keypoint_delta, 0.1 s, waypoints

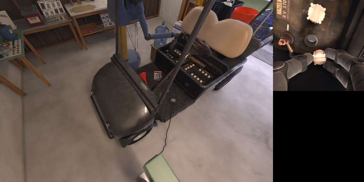R 669 1279 1940, -11 99 12, -75 0 -66, 23, tips 0 -23 178, 15 22 179, -15 23 179. Base. Camera 1822, 0 81 59, 100 0 0

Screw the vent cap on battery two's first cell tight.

R499500500491500491513500511t500511495i500493496m500494497 B500500501
